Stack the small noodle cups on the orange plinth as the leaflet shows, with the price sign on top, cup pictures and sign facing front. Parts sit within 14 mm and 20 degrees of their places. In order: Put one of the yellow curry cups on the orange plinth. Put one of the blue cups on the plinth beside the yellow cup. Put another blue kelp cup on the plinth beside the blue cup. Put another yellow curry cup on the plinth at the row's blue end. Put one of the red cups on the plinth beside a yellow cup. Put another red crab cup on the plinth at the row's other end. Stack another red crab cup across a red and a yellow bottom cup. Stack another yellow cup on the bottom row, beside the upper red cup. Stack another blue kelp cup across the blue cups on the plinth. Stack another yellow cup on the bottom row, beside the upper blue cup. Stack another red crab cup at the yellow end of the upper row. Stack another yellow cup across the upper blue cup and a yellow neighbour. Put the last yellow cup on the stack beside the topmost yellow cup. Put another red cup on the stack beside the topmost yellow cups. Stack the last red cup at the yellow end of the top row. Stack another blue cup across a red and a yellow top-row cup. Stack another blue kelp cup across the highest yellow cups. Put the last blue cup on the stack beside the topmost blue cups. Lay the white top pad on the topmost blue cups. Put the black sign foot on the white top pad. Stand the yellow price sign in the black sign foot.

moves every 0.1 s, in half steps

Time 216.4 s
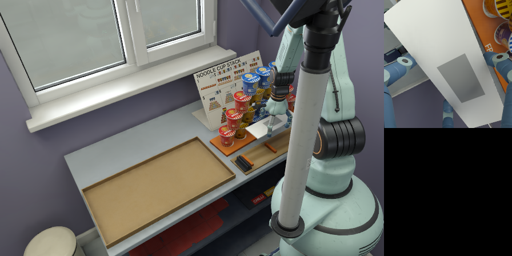C540 R576714500500600501546499589103t500444647i554532647m449529647e579575464

R498388501
R500388500
R500388500
R498390501
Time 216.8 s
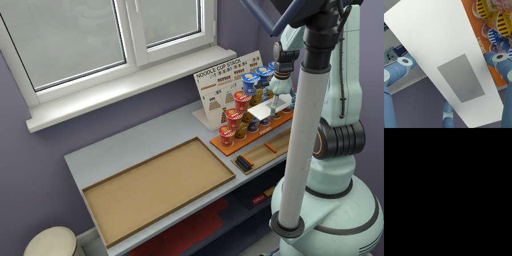C540 R576689500500600501545499589103t500444647i554532647m449529647e583563444

R498400501
R498414504
R496434520
R495450537
